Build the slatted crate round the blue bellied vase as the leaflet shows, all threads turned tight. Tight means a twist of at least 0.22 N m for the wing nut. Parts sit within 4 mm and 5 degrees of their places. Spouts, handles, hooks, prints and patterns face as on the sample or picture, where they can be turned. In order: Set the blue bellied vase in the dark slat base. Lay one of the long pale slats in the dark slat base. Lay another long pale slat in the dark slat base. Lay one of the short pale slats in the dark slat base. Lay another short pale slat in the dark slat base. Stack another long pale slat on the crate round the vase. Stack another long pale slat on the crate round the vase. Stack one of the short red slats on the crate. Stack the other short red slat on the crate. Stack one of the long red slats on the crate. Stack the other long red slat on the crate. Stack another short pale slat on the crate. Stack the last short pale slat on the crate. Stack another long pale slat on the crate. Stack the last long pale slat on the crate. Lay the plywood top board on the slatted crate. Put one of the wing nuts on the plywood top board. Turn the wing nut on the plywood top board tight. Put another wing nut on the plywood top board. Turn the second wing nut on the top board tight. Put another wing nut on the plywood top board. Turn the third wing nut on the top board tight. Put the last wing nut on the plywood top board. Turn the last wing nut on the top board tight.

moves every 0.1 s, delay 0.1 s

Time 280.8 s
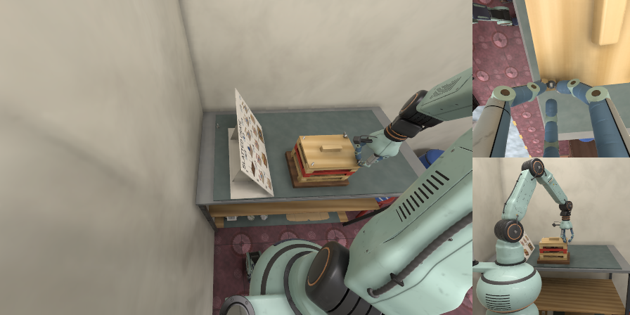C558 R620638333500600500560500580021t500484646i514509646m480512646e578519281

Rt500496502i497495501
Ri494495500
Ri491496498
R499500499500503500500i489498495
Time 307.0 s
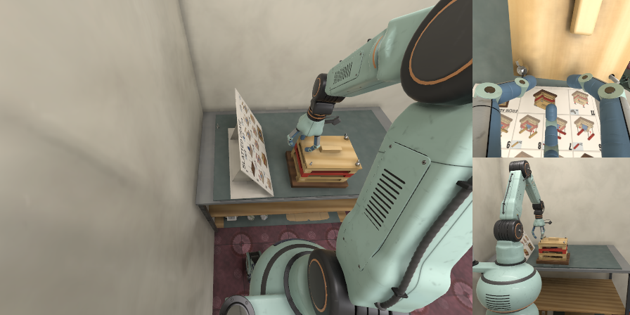C558 R565638355500600500460500408048t500470646i528516646m471517646e556519289

R514501514t500497501
R519500504t500495502
R520500493t500493502
R515500484t500492502
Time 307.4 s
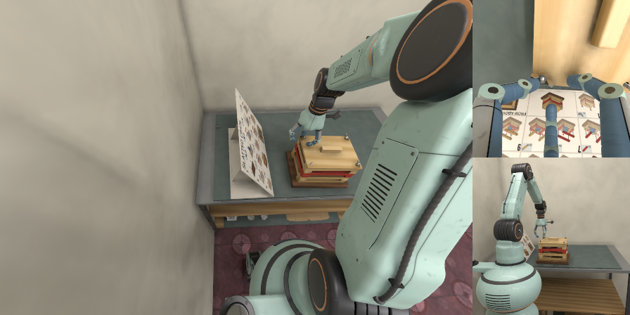C558 R569638360500600500460500408045t500473645i528516646m471517646e559521292

R506501479t500495501
R495500479
R486500486
R481500496t500504499
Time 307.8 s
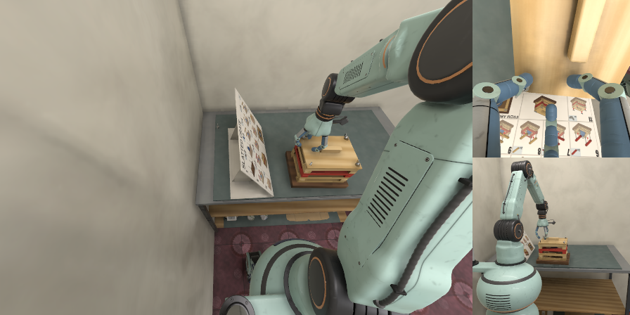C558 R571638353500600500460500408053t500462648i528516646m471517646e559518287

R482500508t500505499
R486500517t500506499
R494500522t500505499
R505500522
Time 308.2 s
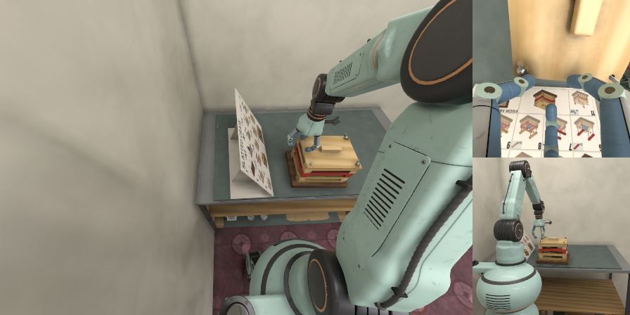C558 R565638355500600500460500408049t500468646i528516646m471516646e556519289

R514501515t500498500
R520501505t500495501
R516500502500498500500t500493502
R505500509500495500500t500492502
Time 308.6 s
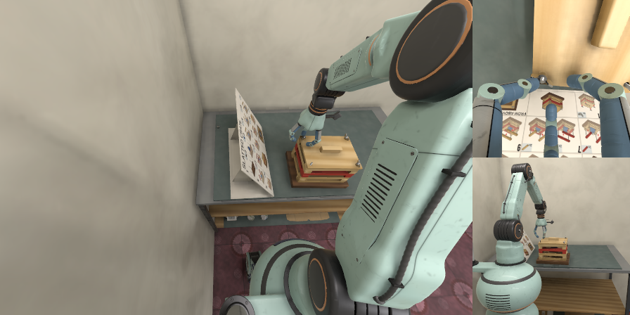C558 R569638360500600500460500408046t500473645i528516646m471517646e559521292

R498500511500495500500t500495501
Rt500499500
Rt500501500
Rt500502500
